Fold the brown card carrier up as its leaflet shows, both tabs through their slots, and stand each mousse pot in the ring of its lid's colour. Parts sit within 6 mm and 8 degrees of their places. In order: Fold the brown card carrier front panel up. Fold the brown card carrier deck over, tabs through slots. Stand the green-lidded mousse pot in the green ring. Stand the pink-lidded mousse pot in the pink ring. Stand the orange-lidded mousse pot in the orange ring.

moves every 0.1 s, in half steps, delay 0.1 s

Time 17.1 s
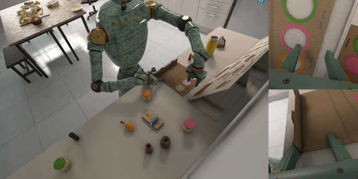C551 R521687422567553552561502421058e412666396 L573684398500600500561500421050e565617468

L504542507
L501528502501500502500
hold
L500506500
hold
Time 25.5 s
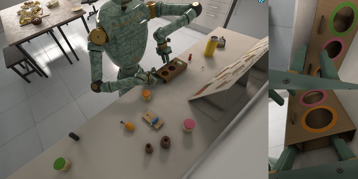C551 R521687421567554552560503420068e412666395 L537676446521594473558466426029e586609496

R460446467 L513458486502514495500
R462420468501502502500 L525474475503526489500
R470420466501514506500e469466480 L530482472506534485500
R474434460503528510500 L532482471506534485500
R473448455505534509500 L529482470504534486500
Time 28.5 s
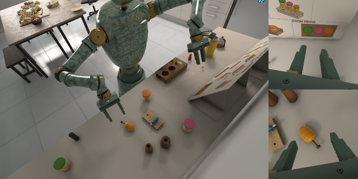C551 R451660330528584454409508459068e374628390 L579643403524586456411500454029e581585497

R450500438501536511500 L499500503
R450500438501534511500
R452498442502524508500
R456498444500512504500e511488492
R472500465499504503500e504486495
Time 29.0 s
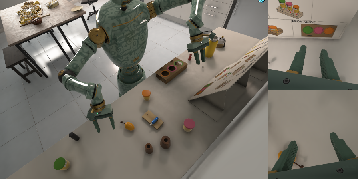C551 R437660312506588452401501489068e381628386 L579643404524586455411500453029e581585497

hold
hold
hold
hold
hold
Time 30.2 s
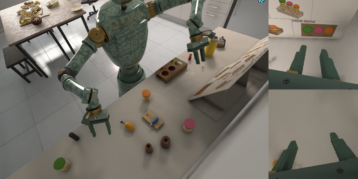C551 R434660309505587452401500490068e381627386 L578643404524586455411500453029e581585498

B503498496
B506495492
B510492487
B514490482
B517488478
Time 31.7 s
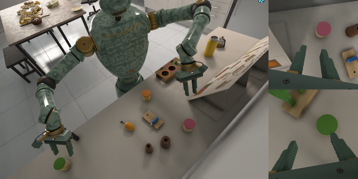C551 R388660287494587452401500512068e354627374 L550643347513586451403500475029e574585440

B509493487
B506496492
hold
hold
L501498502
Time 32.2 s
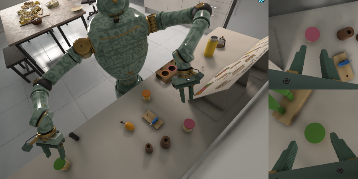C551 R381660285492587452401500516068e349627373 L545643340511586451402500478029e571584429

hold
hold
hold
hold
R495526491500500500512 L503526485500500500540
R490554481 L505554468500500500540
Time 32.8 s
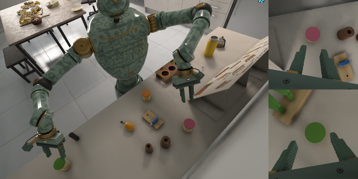C551 R381662285492587452401500516070e350628373 L545644339511586451402500478038e571586428

R492566473 L505570459500502500540
R494556472 L505566459498502501512
R496540480 L507564462
R497528486 L506560465
R498516492 L502538478
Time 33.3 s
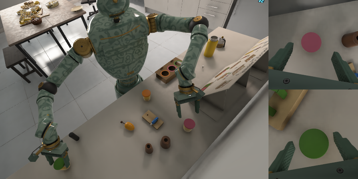C551 R379675278492588452401500516080e353633371 L547661329511587451402500479080e568596421

L501512493
hold
R499496503497500499474 L499498503500500500500
hold
R500498500500500500500
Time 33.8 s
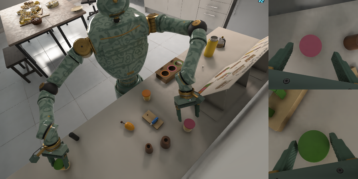C551 R379676278492587451401500516055e354635371 L547664327511586451402500479080e566599419

hold
hold
hold
L508530489
L515562478
L513564474
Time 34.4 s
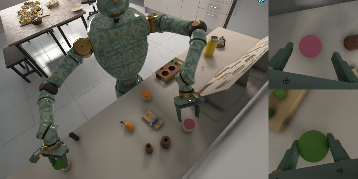C551 R379676278492587452401500516055e354635371 L548669325511587451402500479080e565604417

L506544478
L503522489
L501506497
hold
L500498500500500500474
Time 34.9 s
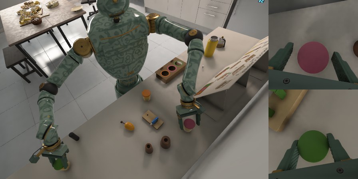C551 R379676278492587452401500516055e354635371 L549677321511587451402500479080e563609414

hold
hold
hold
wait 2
R517462514 L501456506
R536430528e487464498 L503412510
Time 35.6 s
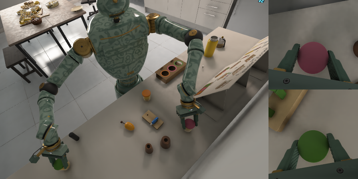C551 R379676278492587452401500516055e354634371 L549677321511587451402500479055e563607415

R557434546e491466496 L505390518500498500500
R574460560 L504396525500496500500
R584478563502494499500 L507402530500494500500
R588484566502484499500 L510406540500492500500
R591484567501478497500 L515420560500490500500e526438552
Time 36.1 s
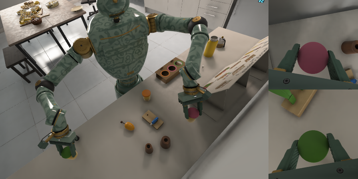C551 R395664289493587451401500514055e352629370 L551652326512586451403500476055e567594420

R589486568501474497500 L521438580500488500500e534446566
R591486567500470500500 L526464593500488500500
R594486568500468500500e516498484 L528486601502490499500
R592486568502470499500e522492481 L527496604503490501500
R589484568502470499500e529498478 L525498605501490502500
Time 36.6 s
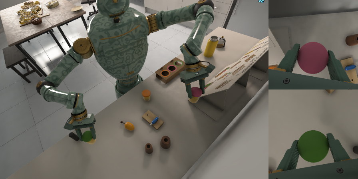C551 R421660308506587451401500487055e356629367 L557639349517586452406500466055e579582442

R589486568502470499500e536498474 L525498605502490499500
R589486568500470500500e538492470 L525500605502490499500
R589486568500470500500e540486469 L525502605502490499500
R589486568502470499500e549486469 L525506605500490500500
R588484566501470497500e556490469 L526516602501490502500
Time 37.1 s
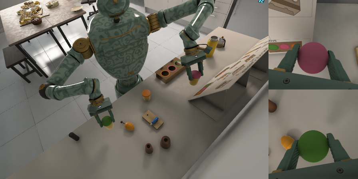C551 R446657326519587455408499461055e367626359 L563639377521586454409500458055e587585467

R586484567501470497500e561484469 L523532597503490501500e520556587
R587486569502470499500e567482468 L521552584502492499500e518570575
R588486566500472500500e571476471 L517564568502494499500
R586486567500472500500e578480476 L509544543
R586486567500472500500e583488480 L501514515500498500500
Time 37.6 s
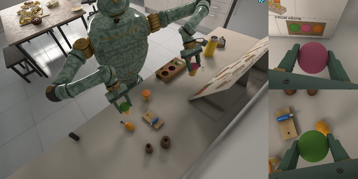C551 R467654341529587461420500439055e382622352 L568649397524586456412500452055e591598484

R586486567502470499500e585494485
R585486565502470499500e581484490
R585484568501470497500e581476495
R586486570499470498500e584482500 L499498503
R586486567499470498500
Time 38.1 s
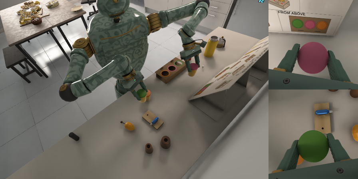C551 R491650359539587470440500420055e404618348 L569651399525586456413500451055e591599486

R585484565501472497500
R585484568502472499500
R585484568500472500500
R585486565499480498500
R580486559501490497500
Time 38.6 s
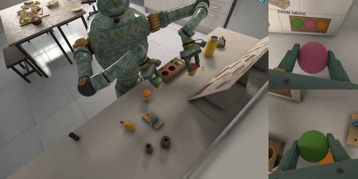C551 R517647379545588483465499406055e433614354 L569651399525586456413500451055e591599486

R550490537
R517494514
R500496500499500498500
hold
hold
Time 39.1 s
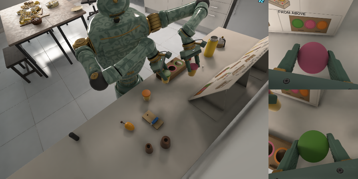C551 R526645385546587484467500405055e440613357 L569651399525586456413500451055e591599486

B497504505
B491510512
B484517521
B478523529
R500498504 B474528535
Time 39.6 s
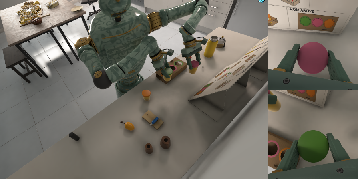C551 R532645395547587486472500404055e450613365 L575651411527586457415500447055e593599502

B471531538
B470532539
B470531539
B472529537
B476526532
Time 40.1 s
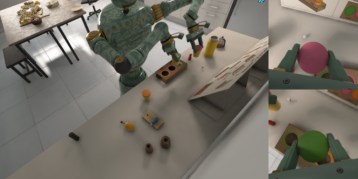C551 R549645425548587492484500401055e470613383 L589651447532586461422500437055e596599536

B481521525
B487514517
B493507509
hold
hold
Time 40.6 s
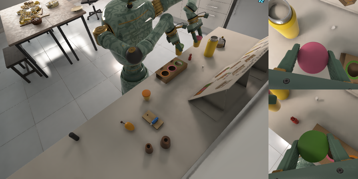C551 R558645447549587496493499400055e482613398 L596651472535586463428500431055e595599560

hold
hold
R504534498
R508572493e497530499
R508588493e494538497
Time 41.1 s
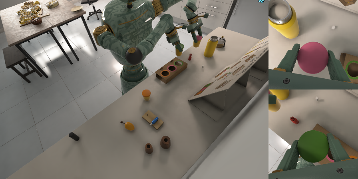C551 R559651446549587496492500400055e482617397 L595651471535586464428500431055e595599560

R504584498e493542499
R498578501e494532501
R496568502e496522500
R498552501e496522502
R498540501e496522502
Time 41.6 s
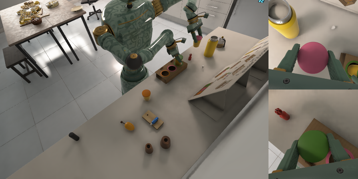C551 R560670445549587495492499400055e481624398 L595651471535586464428500431055e595599560

R498518501
hold
R498498501
hold
hold
hold
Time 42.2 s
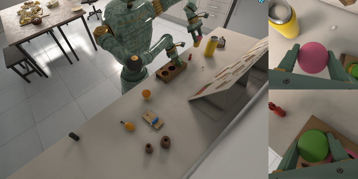C551 R560676445549587495492499400055e480627398 L596651471535586464428500431055e595599560

R500498500500500500517
hold
hold
hold
R494490501 L485484490500508500500
R487474500 L460458472500524500500
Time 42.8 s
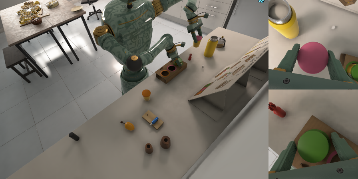C551 R560675445549587495492499400072e480626398 L595650470534586463426500432055e595598560

R478452501 L436452457500536500500
R471432502 L421472447500540500500
R460436485501506502500 L417496443500538500500e509462433
R444460455501516502500 L416512441500538500500e510468426
R431478435502526504500 L413518440498540501500e505474422
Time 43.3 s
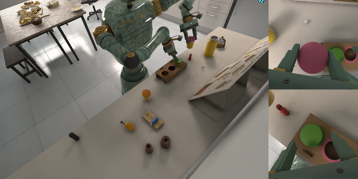C551 R550661441548587493487500401072e474617392 L575645456520586454408501461055e597589545

R427484428502528504500 L411520441499540503500e506486419
R427484428502528504500 L413520445501538502500e501488410
R425484429502530504500 L414520442500540500500e498494408
R425484429502530504500 L414520442498538501500e492496409
R424484427500530504500 L415520444499532503500
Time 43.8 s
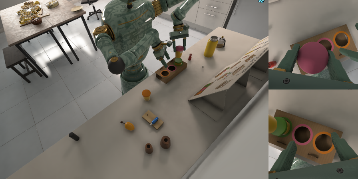C551 R532657424544588484464501407072e459614383 L554650442504587450400501493055e597586525

R426484426500528504500 L434514458498522501500
R425484429499528503500 L466508480498510501500
R426484431499530503500
R426484431502530504500
R425484429502530504500
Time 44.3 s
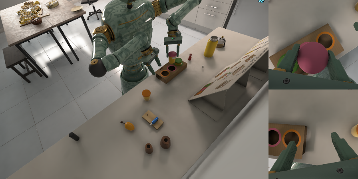C551 R510652403536589473439501421072e431610377 L543653435497586449400500506055e595586511

R424484427500528504500
R425484429500528504500
R425484429499530503500
R425484429501528502500
R426482431501520502500
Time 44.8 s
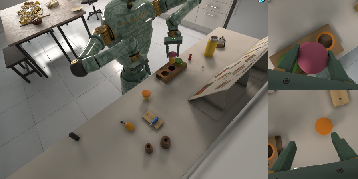C551 R492649387527590467422501438072e412608379 L543653435497586449400500506055e595586511

R444486446499514503500
R472494474
hold
hold
hold
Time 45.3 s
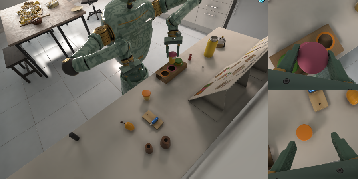C551 R482647378523591465417500445072e399608383 L544653435497586449400500506055e595586511

R516532505503494501508 L502526492
R535564510504488503500 L508556485
R542580511505488504500 L507572487
R540574510504488503500 L504568495e503538480
R523544508503492501500 L499560503
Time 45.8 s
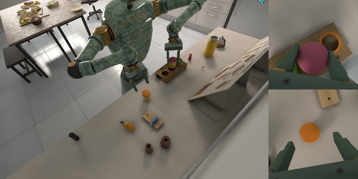C551 R489660379523592469421500439080e405613381 L545665432497586450400500506055e596593507

R507514505 L496550502
L498540501
L501528502
R498498501 L499514503
L499504503
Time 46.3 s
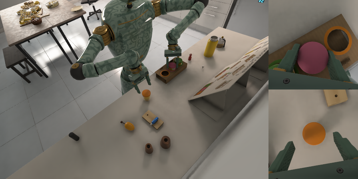C551 R491664379524592470422500437080e408615380 L545676432497586450400500506055e596601504

hold
hold
L500500500500500500517
hold
hold
L498498501
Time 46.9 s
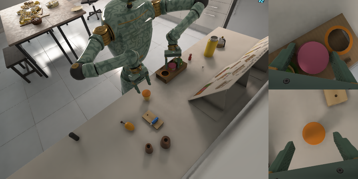C551 R491664379524592470422500437080e407615380 L545677432497586450400500506072e596602504

R504516495 L498488505
R510546485 L500472513
R514560483 L501454522e506464528
R513552486e511518499 L502434529e504450537
R509532491 L502440524
L500468513
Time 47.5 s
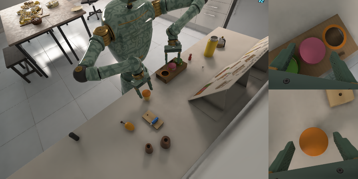C551 R494675376524593470422500437080e410620380 L545668436497586449400500506072e597595509

hold
R500500500
R500498500500500500474
L498498501
hold
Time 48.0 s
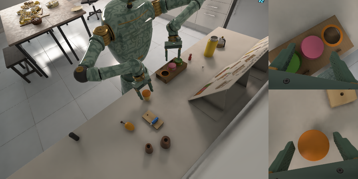C551 R494676375524592470422500437057e410620380 L545664438497586449400500506072e597592511

hold
hold
hold
R505470509 L527488517503484501500
R511444517500498500500 L556476531503468501500
R525440534500488500500 L567472539503462501500
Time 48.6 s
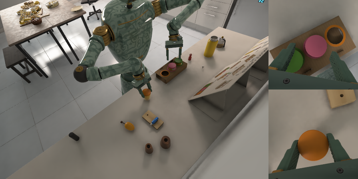C551 R495672376524592470423500437055e410619380 L549662440501587450400500498072e597592513

R536456549500478500500 L567474539505462502500e502484558
R539470556500470500500 L567474536505462502500
R542476561500466500500 L566472537504462500500
R544480565500466500500 L567472539504460500500
R544482565500466500500 L567474539505460502500
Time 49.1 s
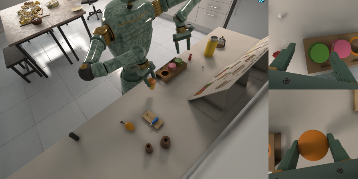C551 R507662392531593478443500418055e423615377 L569654451517589457408499460072e598589533

R545484562501464497500 L567474539505462502500
R545484562502464499500 L565474540504462500500e492494541
R543484563500466500500 L565472540504466500500e492492543
R544482565500466500500 L561472537504472500500
R543484563501464497500 L537484523502484499500
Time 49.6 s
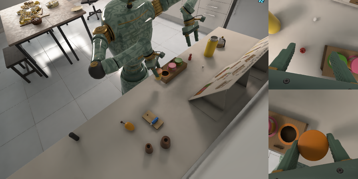C551 R519658409536593489472500404055e438613378 L586647462528591468426499433072e597589545

R543484563501466497500 L514494508502494499500
R541484562500472500500
R539482559500478500500
R525488537502488499500
R508496511
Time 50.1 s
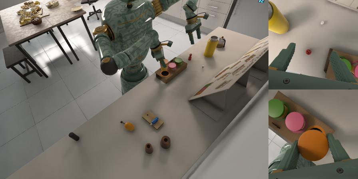C551 R529654423538593498495500400055e450612380 L588647463529591469427500431072e597589546

R498498501
hold
hold
hold
R504534495500498500500
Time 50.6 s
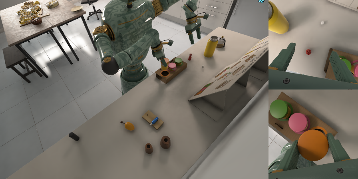C551 R530654424538592499495500400055e452612380 L588647463529591469427500431072e597589546

R510568493
R507578496
R503568501
R497554504
R496540502
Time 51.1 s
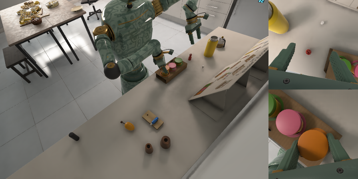C551 R531672422538593499496500400055e452622381 L588647462529591469427500431072e597589546

R498522501
hold
hold
hold
R498498501500500500517
hold
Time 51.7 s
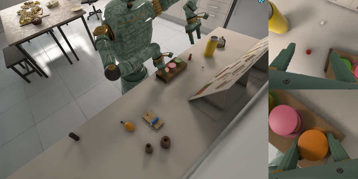C551 R531675422538592499496500400055e451624382 L588647462529591469427500431072e597589546

hold
hold
R497490499 L504480503
R491472500 L512448509
R482450501 L523430522500500500538
R478430501 L538434532
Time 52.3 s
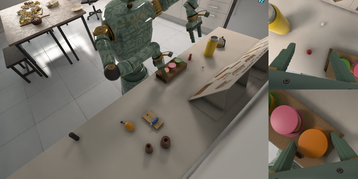C551 R530673422538592499496500400072e451623381 L589642463529591469427500431072e596588548

R475416500 L545448537e493520545
R472410499 L547460536e495528541
R461418499498500501538 L541470534e494522531
R444436498 L536474528499498498500
R440454498 L524482519
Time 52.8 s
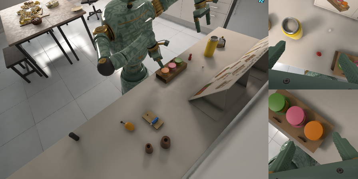C551 R523652423538592498496500400093e445610379 L600629472528591469427499431110e594592559

R444468498 L509492509
R459480500
hold
hold
hold
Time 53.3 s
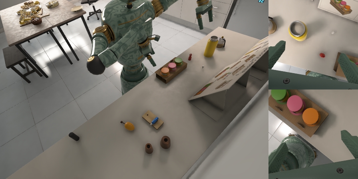C551 R511644423539592498496500400110e435606378 L603627475529591469428500431110e593593561

hold
hold
hold
hold
hold
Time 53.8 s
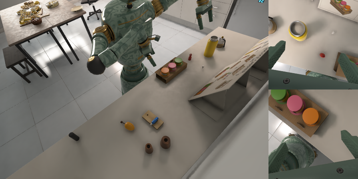C551 R511644423538592498496500400110e436606378 L603627475529591469428500431110e593593561

hold
hold
hold
hold
hold
